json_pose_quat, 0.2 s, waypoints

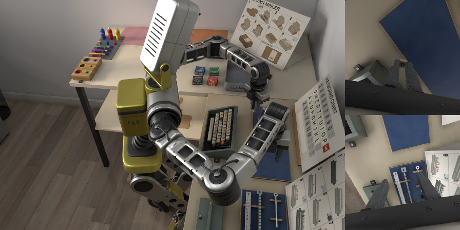R 392 -276 180, 0 0 -100, 96 -27 0, 60. L 459 84 76, 1 0 -100, 45 -89 1, 14. Base. Camera 73 -932 1051, 1 73 -69, 99 -7 -7
{"right": {"position": [0.392, -0.276, 0.180], "rotation": [0.000, -0.798, -0.603, 0.001], "gripper": 0.060}, "left": {"position": [0.459, 0.084, 0.076], "rotation": [0.003, 0.973, 0.230, 0.005], "gripper": 0.014}, "base": [0.000, 0.000, 0.000]}

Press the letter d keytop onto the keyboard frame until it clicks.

{"right": {"position": [0.392, -0.276, 0.181]}, "left": {"position": [0.395, 0.076, 0.094], "rotation": [0.001, 0.997, 0.083, 0.001], "gripper": 0.000}}
